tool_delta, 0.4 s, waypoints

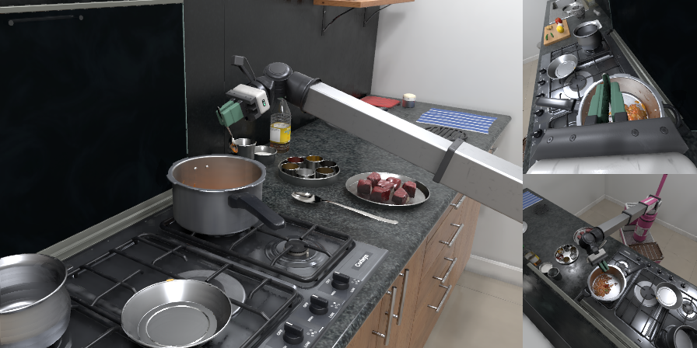R -78 334 1181, -69 38 -62, -67 0 75, 8. Camera 622, 1 38 93, 100 -3 0

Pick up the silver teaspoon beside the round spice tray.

R438523432473448520492
